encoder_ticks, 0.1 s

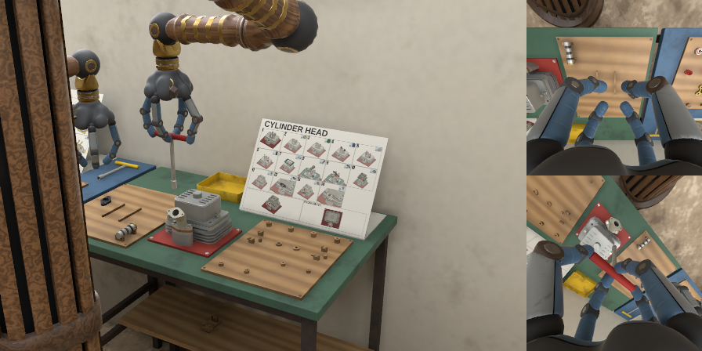R joints -10 66 -94 91 66 -86 -6, 425 285 301, 0 0 -100, -32 95 0, 103, tips 0 -61 178, 15 0 178, 0 61 178, -13 0 178. L joints -49 -49 60 121 41 -90 -24, 312 530 190, 0 0 -100, -91 42 0, 42, tips 0 31 179, 31 0 179, 0 -30 179, -31 0 179. Torso joints 663. Base. Camera -438 -1083 807, 61 70 -36, 75 -66 0
1933,2800,977,3083,2796,1066,1977,103,0,-61,178,15,0,178,0,61,178,-13,0,178,1488,1491,2727,3423,2509,1019,1780,42,0,31,179,31,0,179,0,-30,179,-31,0,179,663,0,0,2048

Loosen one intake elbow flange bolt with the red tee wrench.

1951,2766,995,3114,2763,1033,2236,88,1,-32,169,-22,-1,149,2,21,164,19,0,154,1487,1490,2729,3425,2510,1017,1781,42,0,31,179,31,-1,179,0,-30,179,-31,0,179,661,0,0,2048
